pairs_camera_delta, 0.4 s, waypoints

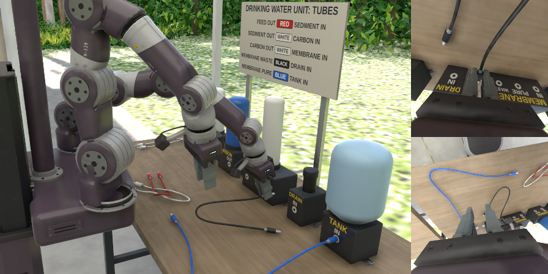R 2 97 917, 8 82 57, -47 -47 74, 28. L 187 176 1225, 27 86 44, -46 -29 84, 14. Base. Camera 636, 2 -95 -32

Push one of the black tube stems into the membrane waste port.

L: position x=-11 y=+1 z=+33 rotation rx=+0.0 ry=+0.0 rz=+0.1 grip=-14
